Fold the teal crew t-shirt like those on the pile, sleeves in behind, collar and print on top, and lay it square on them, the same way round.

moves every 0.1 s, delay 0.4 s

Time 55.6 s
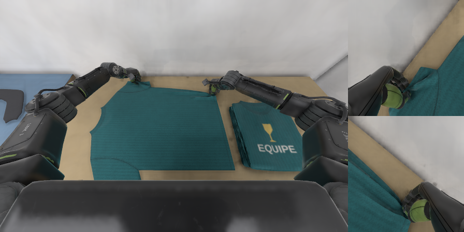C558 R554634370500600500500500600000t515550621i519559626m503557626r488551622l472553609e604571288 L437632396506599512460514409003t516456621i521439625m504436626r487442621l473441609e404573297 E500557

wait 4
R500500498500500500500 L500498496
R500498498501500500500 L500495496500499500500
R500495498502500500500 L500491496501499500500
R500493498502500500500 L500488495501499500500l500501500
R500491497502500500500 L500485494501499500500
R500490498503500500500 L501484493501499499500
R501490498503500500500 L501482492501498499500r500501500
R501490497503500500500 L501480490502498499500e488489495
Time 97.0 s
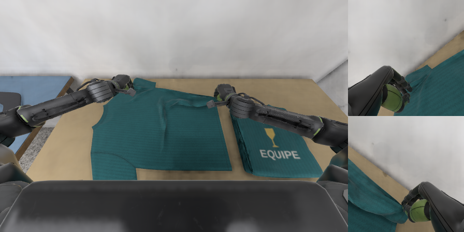C558 R553618349500593538500462593000t515550620i519559626m503557626r488551622l472553609e619572269 L440611358503594533492533406000t511463621i523449626m504449626r488449622l473447609e376568271 E500557

R500498503 L501500520496504501500i500497499l500495500
R500497503499500500500 L500500520496504501500t501504500i500496499m500495500r500495500l500494500
R500497502498500500500 L500500518496504501500
R500497502 L500500517496504501500t501505500i500495500m500495500r500495500l500495500
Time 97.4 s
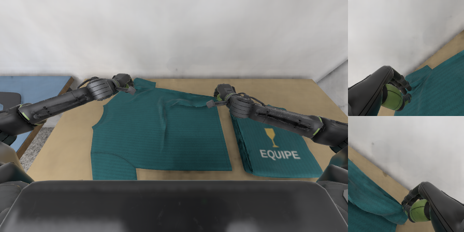C558 R553618350500593538500462593000t515550620i519559626m503557626r488551622l472553609e619572269 L440611361503595532490532406004t513464623i521444626m504445625r488444622l473443609e377568273 E500557

R500497503499500500500 L500500517496503501500r500497500
R500497504498500500500 L501500517496503501500t501505501i500495500m500495500r500495500l500495500
R499497504 L501501516496504500500r500497500
R499497504498500500500 L500502516497504500500t500505500i500495500m500495500r500495500l500495500
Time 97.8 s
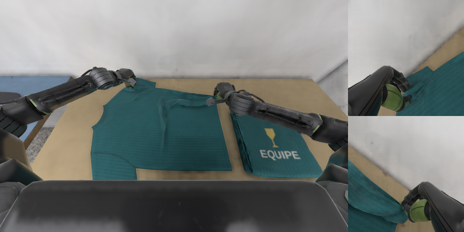C558 R553618351500594535500465594000t515550620i519559626m503557626r488551622l472553609e618572270 L440612370503597525484525405013t514467624i521439625m504439625r488438622l473436609e381566279 E500557

R500498504498500500500 L500502515497503501500
R500497504498500500500 L500502514496503501500t500505500i500495500m500495500r500495500l500495500
R500497504498500500500 L500501513496503501500
R500497504498500500500 L500502512496503501500t500505500i499495500m500495500r500496500l500495500e514494514
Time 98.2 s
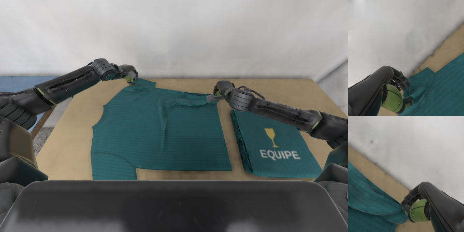C558 R552617353500594533500467594000t515550620i519559626m503557626r488551622l472553609e618571272 L440613377504598518478518404024t515473624i521433625m504434625r488433622l473431609e385565285 E500557

R500497504 L501503512497503501500r500497500e514495513
R499497504498500500500 L501502512498503501500t500505500i500496500m500496500r500496500l500496500e515501512
R499497505498500500500 L501503511498502501500e515502511
R500496505498500500500 L501504511498501501500t500505500i500496500m500496500r500496500l499496500
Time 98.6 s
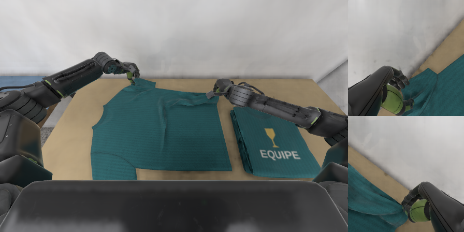C558 R552616355500595530500470595000t515550620i519559626m503557626r488551622l472553609e617570273 L440614384503599512473512405034t515478624i522428625m504428625r488427622l473426609e391564290 E500557

R500497504498500500500 L501505511498501501500
R500497503498500500500 L501506510498502501500t500504500i500496500m500496500r500495500l500496500
R499497503 L501507510498502501500l500497500
R499497503499500500500 L501507508498501501500t501504500i500496500m500496500r500496500l500497500
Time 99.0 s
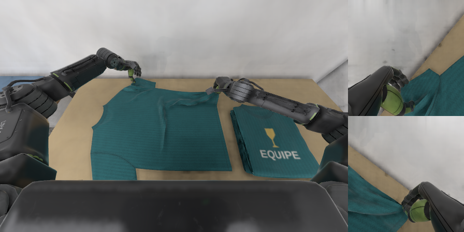C558 R552616357500596527500473596000t515550620i519559626m503557626r488551622l472553609e615570275 L441616389502600507469507405044t515483624i521423626m504423625r487423622l473421609e397563295 E500557

R500498503498500500500 L501508506498501501500l500497500
R500497503 L500509504t500504500i500496500m500496500r500497500
R500497503499500500500 L500509502499501501500l500498500
R500498502 L500510499
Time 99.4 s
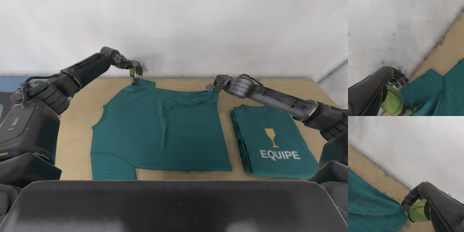C558 R552615359500597524500476597000t515550620i519559626m503557626r488551622l472553609e615569277 L441619394501600503466503406053t514487624i521419625m504419625r487418622l472416609e404565299 E500557

R500498502499500500500 L500511498l500499500
R499498501 L499509499
hold
hold
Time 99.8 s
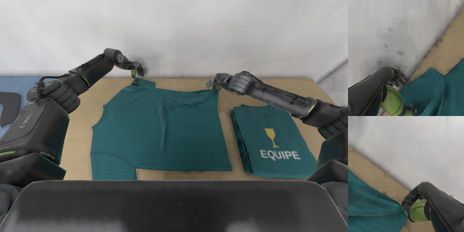C558 R552614361500598522500478598000t515550620i519559626m503557626r488551622l472553609e614569278 L442623397500600501465501406061t515491624i521415626m504415625r487415622l472413609e410566302 E500557

hold
hold
L502500500
L504501501
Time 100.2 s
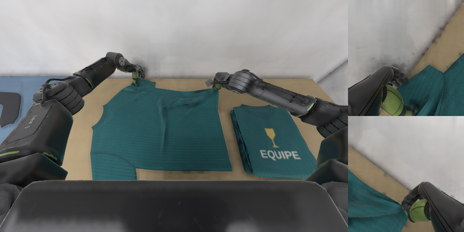C558 R552614361500598521500479598000t515550620i519559626m503557626r488551622l472553609e613568279 L441627397500600500464500407062t515492624i521415626m504414625r487415622l472412609e411568302 E500557

L504504500
L502506499
L501506499
L500506499
L500504499
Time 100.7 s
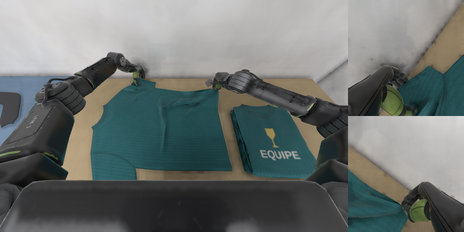C558 R552614361500598521500479598000t515550620i519559626m503557626r488551622l472553609e613568279 L443628397500600500464500407062t515492624i521415626m504414625r487415622l472412609e412568302 E500557

R500498499 L500502498t500499500r500504500l500504500
Lt501494500i500502500m500501500r500505500l500506500
L499501497t501490500i500505500m500503500
L499501497t501488500i500507500m501504500r500503500
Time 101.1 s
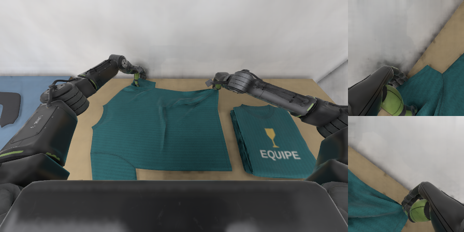C558 R552614361500598521500479598000t515550620i519559626m503557626r488551622l472553609e613568279 L443631397500600500464500407062t515492624i521415626m504414625r487414622l472412609e414570303 E500557

L499501497t500489499i500507500m501505500r500503500l500502500
L499501497t500491499i500507500m500506500r500505500l500504500
L498501496t500492498i500506499m500507499r500506500l500506500
Lt500496499i500505499r500506500l500507500
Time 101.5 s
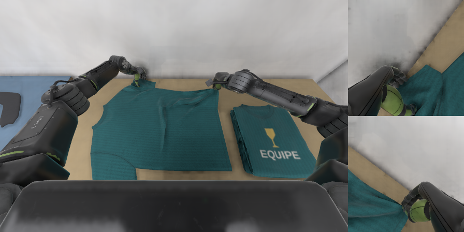C558 R552614361500598521500479598000t515550620i519559626m503557626r488551622l472553609e613568279 L443631397500600501465501407056t515487624i521416625m504415625r487419622l472418609e414570303 E500557

L499500497t500499500m500504500r500505500
L500500497t500502501r500502500l500502500
L499500496t499505502i500498501m500499501r500499500l500499500
Lt500500501i500501500m500500501r500502500l500502500
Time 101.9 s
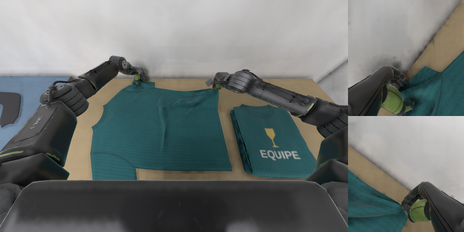C558 R552614361500598521500479598000t515550620i519559626m503557626r488551622l472553609e613568279 L443631397500600501465501406037t516475623i521425625m504422625r487424622l473422609e413571302 E500557

L499500497t500494499i500504500m500501500
L499500497t501490498i500506500m500504500r500503500l500503500
L499500497t501491498i500505500r500502500l500502500
L499500497t500493498i500504499m500504499r500502500l500502500
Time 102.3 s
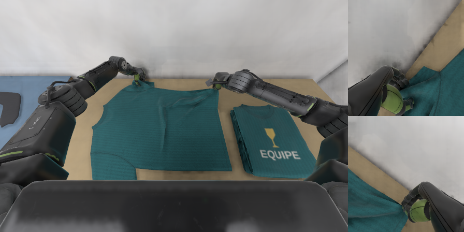C558 R552614361500598521500479598000t515550620i519559626m503557626r488551622l472553609e613568279 L443631396500600501464501407035t515476624i521427625m504425625r487428622l473426609e412571302 E500557

L499500497i500504499m500504499r500503500l500503500
L499500497t500497500m500503500
L499499497
L499499497t500498500i500502500m500502500r500502500l500502500
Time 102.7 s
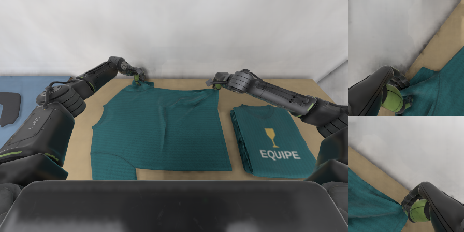C558 R552614361500598521500479598000t515550620i519559626m503557626r488551622l472553609e613568279 L442631396500600501465501406023t516468623i521431625m504427625r488431622l473429609e411571301 E500557

L499500497t500497500i500502500m500503500r500503500l500502500
L500500497i500503500l500502500
L500499497m500503500r500502500l500502500
L499499497t500497499i500503500m500503500r500503500l500503500
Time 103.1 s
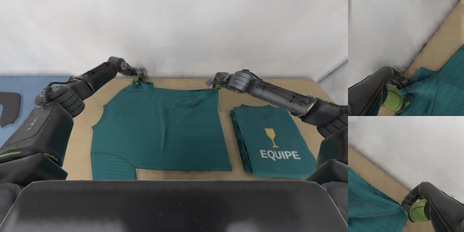C558 R552614361500598521500479598000t515550620i519559626m503557626r488551622l472553609e613568279 L442632395500600501465501406016t516464622i521435624m504430624r488433622l473432609e410571301 E500557

L499500497m500503500
L499500497i500503500m500503500r500503499l500502500
L500499496t500498500
Lt500498500l500501500
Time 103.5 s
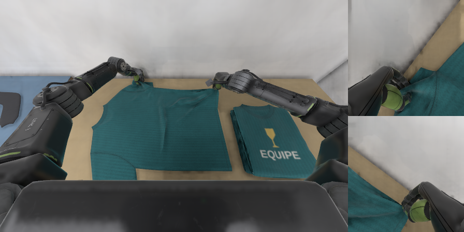C558 R552614361500598521500479598000t515550620i519559626m503557626r488551622l472553609e613568279 L442632394500600501465501406011t516461622i521437624m504432624r487436622l473434609e409571300 E500557

L500500497t501497499i500502499m500502499r500503500l500502500
L499500497t501497499i500503499m500503499
hold
L500499497
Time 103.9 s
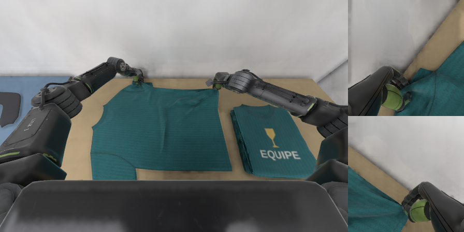C558 R552614361500598521500479598000t515550620i519559626m503557626r488551622l472553609e613568279 L442631394500600501465501406008t515460622i521440625m504435625r487438622l473437609e408571300 E500557

L500499496
hold
hold
L500499498
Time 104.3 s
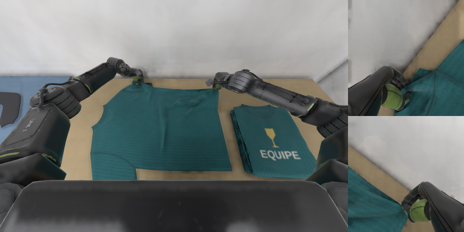C558 R552614361500598521500479598000t515550620i519559626m503557626r488551622l472553609e613568279 L441632393500600501464501407005t516459622i521440624m504436624r487438622l473438609e408571300 E500557

hold
L500498498
hold
hold
L500498499
hold
hold
L500497498
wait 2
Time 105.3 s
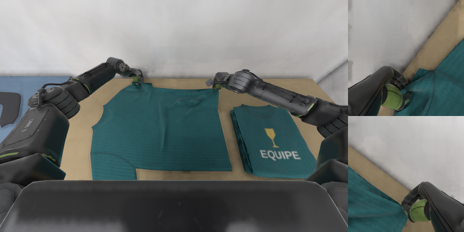C558 R552614361500598521500479598000t515550620i519559626m503557626r488551622l472553609e613568279 L441631393500600500464500407005t515459622i521440624m504437624r487438622l473439609e407570299 E500557

Lt501497499
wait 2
L500496499
L500495498
L500494498l500501500
L501494498
L501493498
